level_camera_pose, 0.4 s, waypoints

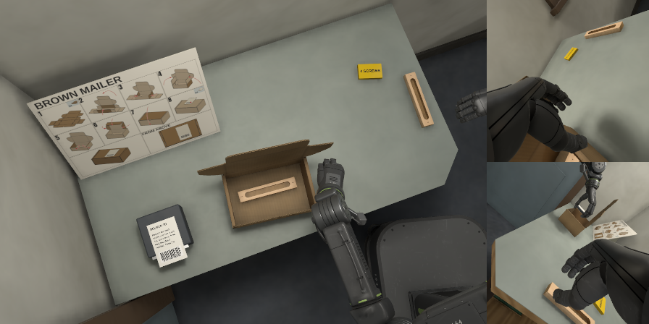R 608 1219 354, -19 98 -6, -92 -20 -35, 27, tips 13 20 104, 17 59 105, 4 59 105, -10 59 102, -23 61 92. L 232 1213 179, 0 100 3, -23 3 -97, 50, tips 13 -8 105, 18 -70 105, 3 -70 105, -11 -71 103, -23 -73 92. Base. Camera 2092, 1 98 19, 100 -1 0
R652805339481598494408480465027t500500500i500500500m500500500r500500500l500500500 L558803295500600503477503403050t500500500i500500500m500500500r500500500l500500500 B500500500

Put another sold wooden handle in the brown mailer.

Ri500500499l501501500 L590805314503600503439504421050
